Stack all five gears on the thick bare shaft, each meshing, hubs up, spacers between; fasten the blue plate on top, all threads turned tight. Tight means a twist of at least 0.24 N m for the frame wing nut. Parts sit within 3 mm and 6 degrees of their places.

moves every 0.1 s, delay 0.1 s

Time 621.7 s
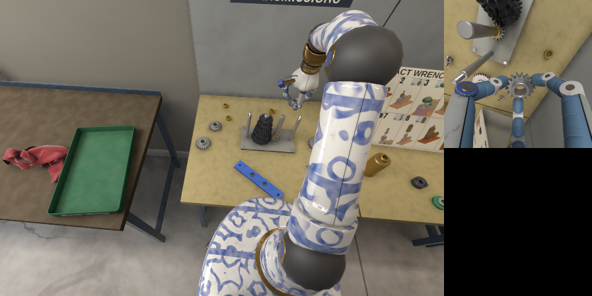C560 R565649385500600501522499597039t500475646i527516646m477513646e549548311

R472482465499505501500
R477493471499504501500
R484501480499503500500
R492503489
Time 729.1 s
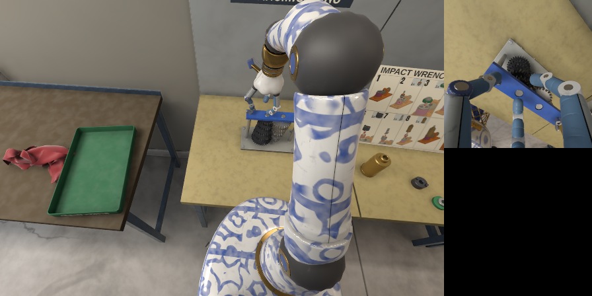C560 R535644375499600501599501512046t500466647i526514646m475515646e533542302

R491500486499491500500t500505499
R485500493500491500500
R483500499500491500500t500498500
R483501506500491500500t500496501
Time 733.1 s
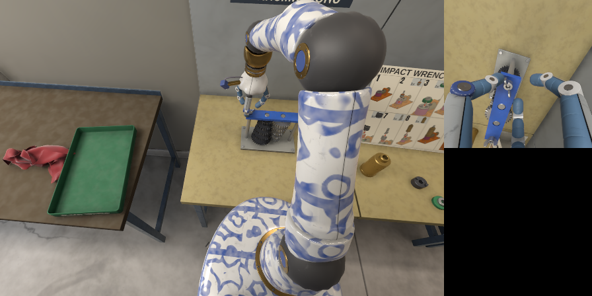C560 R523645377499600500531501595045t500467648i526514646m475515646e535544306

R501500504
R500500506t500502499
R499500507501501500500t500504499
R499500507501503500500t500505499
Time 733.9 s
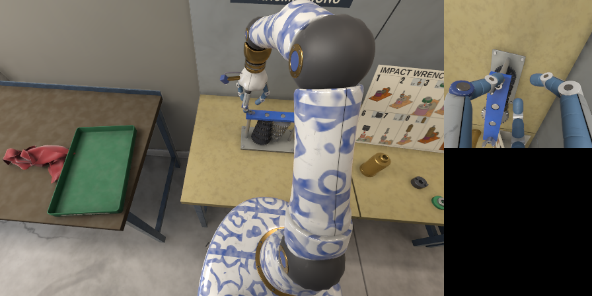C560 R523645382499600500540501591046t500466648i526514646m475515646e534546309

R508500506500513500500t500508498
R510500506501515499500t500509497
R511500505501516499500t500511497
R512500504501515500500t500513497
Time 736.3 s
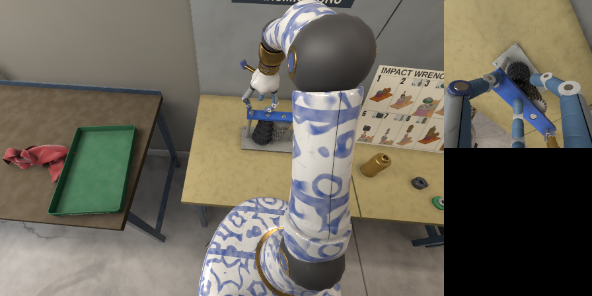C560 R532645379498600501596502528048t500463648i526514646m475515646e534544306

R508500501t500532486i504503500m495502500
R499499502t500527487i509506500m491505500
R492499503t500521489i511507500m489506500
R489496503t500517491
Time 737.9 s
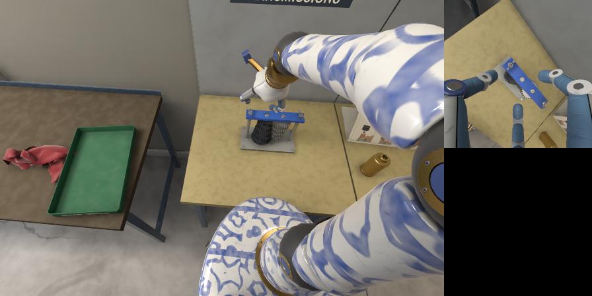C560 R529618362494588547596492526069t500457646i537522647m463521646e543528260

hold
hold
hold
hold
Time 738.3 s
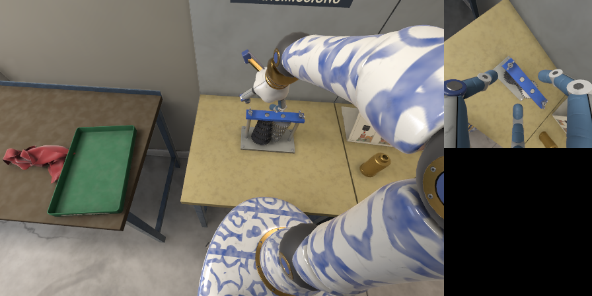C560 R529618362495588547596492526069t500457646i537522647m463521646e543528260

hold
hold
hold
hold
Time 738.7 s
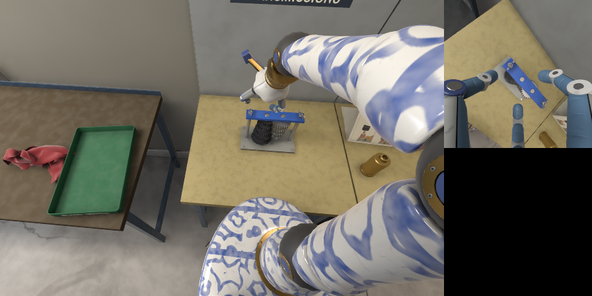C560 R529618362495588547596492526069t500457646i537522647m463521646e543528260

hold
hold
hold
hold
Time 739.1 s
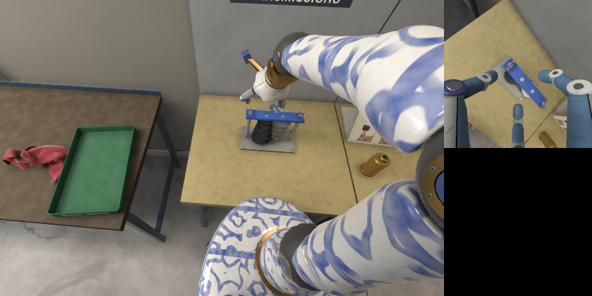C560 R529618362495588547596492526069t500457646i537522647m463521646e543528260

done
